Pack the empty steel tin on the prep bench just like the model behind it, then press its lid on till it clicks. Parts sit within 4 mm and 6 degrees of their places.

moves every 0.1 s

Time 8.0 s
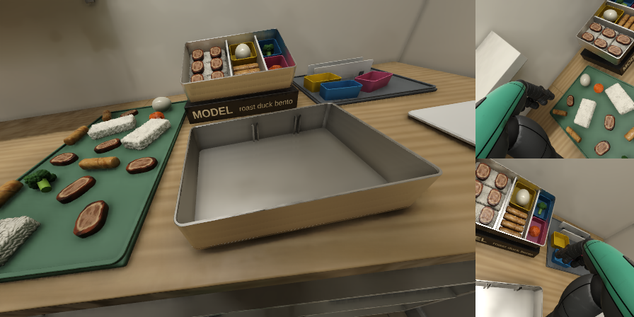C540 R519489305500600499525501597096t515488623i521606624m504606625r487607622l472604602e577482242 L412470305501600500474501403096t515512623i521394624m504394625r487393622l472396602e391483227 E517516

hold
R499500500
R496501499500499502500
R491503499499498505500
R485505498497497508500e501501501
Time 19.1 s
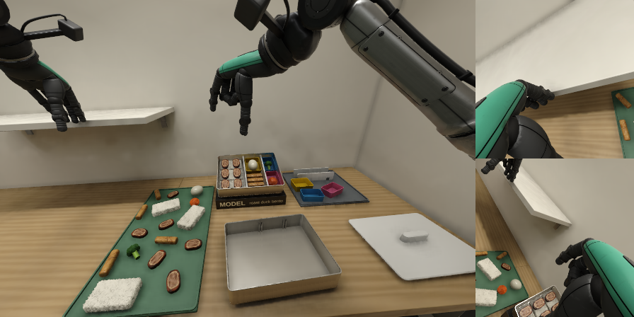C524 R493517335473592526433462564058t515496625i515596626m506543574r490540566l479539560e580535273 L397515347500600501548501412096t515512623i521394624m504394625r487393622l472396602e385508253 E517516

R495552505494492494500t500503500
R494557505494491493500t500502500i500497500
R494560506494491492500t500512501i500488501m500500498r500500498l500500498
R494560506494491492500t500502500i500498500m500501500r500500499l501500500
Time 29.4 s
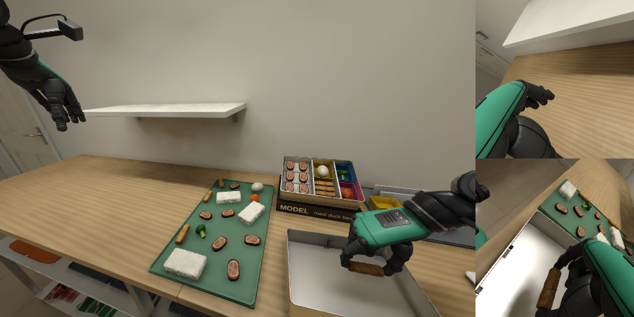C524 R562588301498600500402498522039t515510625i515584625m506543570r490540563l479540557e620564226 L397515347500600501548501412096t515512623i521394624m504394625r487393622l472396602e384508253 E517516

hold
hold
R500503499
R499508498
R499515498e502500495
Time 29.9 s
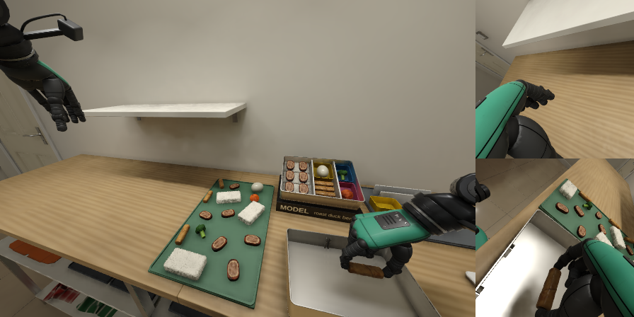C524 R562589300498600500402498522039t515510625i515584625m506543570r490540563l479540557e620565226 L397515347500600501548501412096t515512623i521394624m504394625r487393622l472396602e385508253 E517516

R500521499
R501524499
R501524499
R500519500
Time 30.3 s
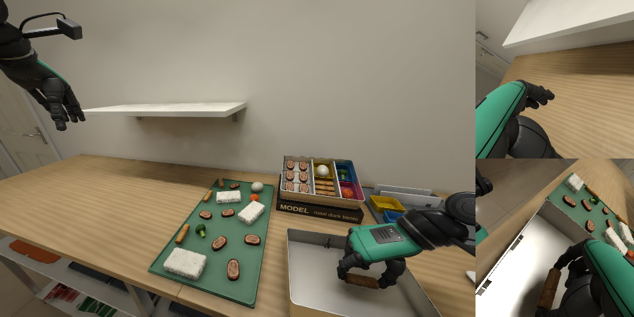C524 R562598300498600500402498522039t515510625i515584625m506543570r490540563l479540557e620566223 L397515347500600501548501412096t515512623i521394624m504394625r487393622l472396602e385508253 E517516

R500513500t500502500i500498500
R500506500t500501500i500499500
Rt500499500i500501500
Rt500498500i500502500
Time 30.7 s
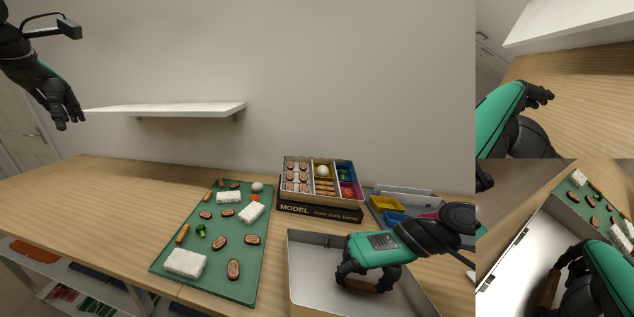C524 R562602300498600500402498522039t515510625i515585625m506543570r490540563l479540557e620567223 L397515347500600501548501412096t515512623i521394624m504394625r487393622l472396602e385508253 E517516

Rt500498500i500502500
Rt500497500i500503500
Rt500496500i500504500
Rm500500501r500500501
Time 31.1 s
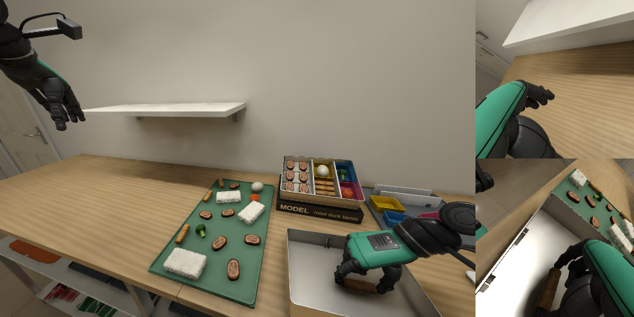C524 R562602300498600500402498522044t515506625i515588625m506543570r490540563l479540557e620567223 L397515347500600501548501412096t515512623i521394624m504394625r487393622l472396602e385508253 E517516

Rt500497500m500500502r500500502l500500501
Rm500500503l500500502
Rm500500503r500500502
hold
Rr500500501l500499501
hold
Rr500500501
hold
Li499500500m500507500r500502500
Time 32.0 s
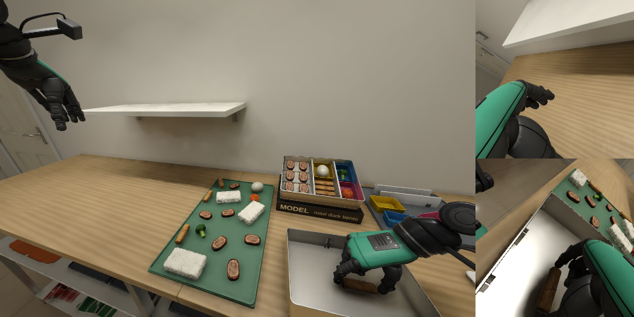C524 R562602300498600500402498522048t515504625i515590625m506543574r490540566l478539559e620567223 L397515347500600501548501412096t515512623i521394624m504394625r487393622l472396602e385508253 E517516

Li497500500m500533494r500520501l501508504
Li495500500m501556473r501552487l503537506
Li495500500m502551457r502563457l507561486
Lm502529460r502543447l506555457
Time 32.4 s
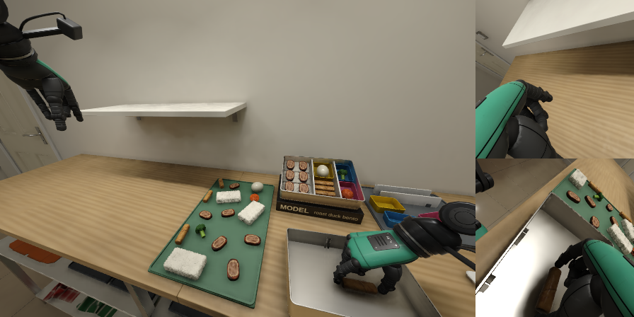C524 R562602300498600500402498522048t515504625i515590625m506543574r490540566l478539559e620567223 L397515347500600501548501412073t515512623i516395624m505453592r489455595l476448601e385508253 E517516

Lr502515460l504527453
Lm501503491r501501486l501504471
Lm500500495r500500498l500499493
Lt500499500i500504501m500500496r500500497l501500497
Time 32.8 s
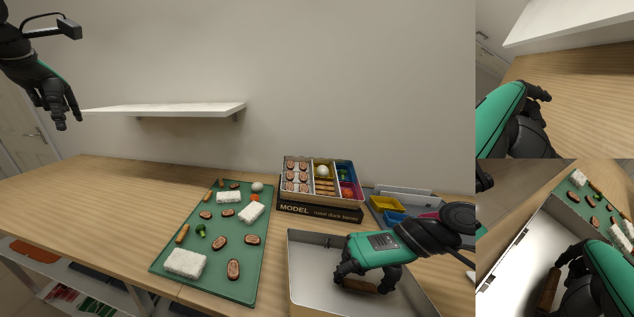C524 R562602300498600500402498522048t515504625i515590625m506543574r490540566l478539559e620567223 L397515347500600501548501412072t515512623i515395624m506457576r490460569l479461562e385508253 E517516

R500495500 L504508499500502501500t500494502i500510502l500500498
R500489500 L509519499499504502500t500491501i500510501m500500499
R499481500 L514533498498507504500t500492501i500507501
R499474500500500499500 L518543497497509505500i500504500
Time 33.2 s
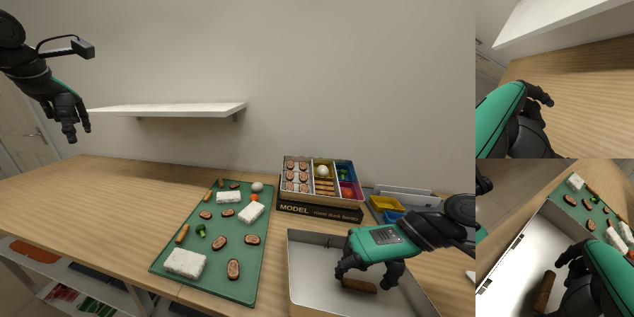C524 R562596300498600500402498522048t515504625i515590625m506543574r490540566l478539559e620566224 L401525346496600500541501409057t515503625i515406625m506457574r490460566l479461560e382513254 E517516

R499471500 L522552497497510506500t500496500
R500472500 L525557496497511506500t500498500e489535504
R500473500500503501500 L527560496498513507500t500488501i500511501m500500498r500499498l500500499e492528501
R500471500501507503500 L527560495498513508500t500498500i499500500m500499500r500499500l501500500e495514496
